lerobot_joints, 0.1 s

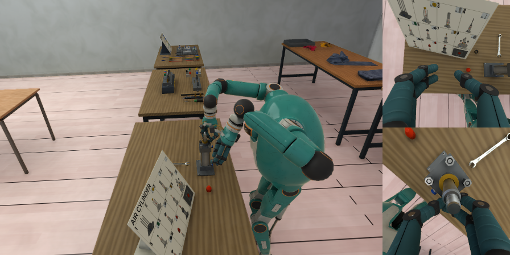R joints 103 26 -68 93 -83 95 -63, 387 61 184, 1 -1 -100, 88 -47 1, 0, tips 0 -9 144, 12 12 147, -12 -3 142. L joints 130 120 -89 127 -78 93 -47, 332 422 336, 42 8 -91, 16 -99 -2, 30, tips 0 24 146, 12 -23 147, -12 -23 147. Torso joints 482. Base. Camera 286 1203 940, 15 -85 -51, -99 -15 -3
{"right_j1.pos": 103.2, "right_j2.pos": 26.1, "right_j3.pos": -68.5, "right_j4.pos": 93.3, "right_j5.pos": -83.5, "right_j6.pos": 95.4, "right_j7.pos": -63.0, "right_grip.pos": 0, "right_thumb_x.pos": 0.0, "right_thumb_y.pos": -9.1, "right_thumb_z.pos": 144.3, "right_index_x.pos": 11.5, "right_index_y.pos": 11.9, "right_index_z.pos": 146.8, "right_middle_x.pos": -11.5, "right_middle_y.pos": -2.6, "right_middle_z.pos": 142.0, "left_j1.pos": 130.4, "left_j2.pos": 120.3, "left_j3.pos": -88.7, "left_j4.pos": 127.2, "left_j5.pos": -77.6, "left_j6.pos": 93.4, "left_j7.pos": -47.4, "left_grip.pos": 24, "left_thumb_x.pos": 0.0, "left_thumb_y.pos": 24.2, "left_thumb_z.pos": 145.6, "left_index_x.pos": 11.5, "left_index_y.pos": -23.2, "left_index_z.pos": 146.6, "left_middle_x.pos": -11.5, "left_middle_y.pos": -23.0, "left_middle_z.pos": 146.6, "t1.pos": 481.8, "forward.pos": 0.0, "left.pos": 0.0, "turn_left.pos": 0.0}

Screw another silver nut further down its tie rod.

{"right_j1.pos": 103.5, "right_j2.pos": 26.3, "right_j3.pos": -68.8, "right_j4.pos": 93.4, "right_j5.pos": -83.4, "right_j6.pos": 95.1, "right_j7.pos": -53.9, "right_grip.pos": 0, "right_thumb_x.pos": 0.0, "right_thumb_y.pos": 17.4, "right_thumb_z.pos": 127.8, "right_index_x.pos": 11.5, "right_index_y.pos": -15.6, "right_index_z.pos": 132.8, "right_middle_x.pos": -11.5, "right_middle_y.pos": -14.7, "right_middle_z.pos": 134.6, "left_j1.pos": 130.4, "left_j2.pos": 120.3, "left_j3.pos": -88.7, "left_j4.pos": 127.1, "left_j5.pos": -77.6, "left_j6.pos": 93.4, "left_j7.pos": -47.4, "left_grip.pos": 24, "left_thumb_x.pos": 0.0, "left_thumb_y.pos": 24.8, "left_thumb_z.pos": 145.8, "left_index_x.pos": 11.5, "left_index_y.pos": -23.3, "left_index_z.pos": 146.5, "left_middle_x.pos": -11.5, "left_middle_y.pos": -22.7, "left_middle_z.pos": 146.7, "t1.pos": 481.8, "forward.pos": 0.2, "left.pos": 0.1, "turn_left.pos": 0.0}
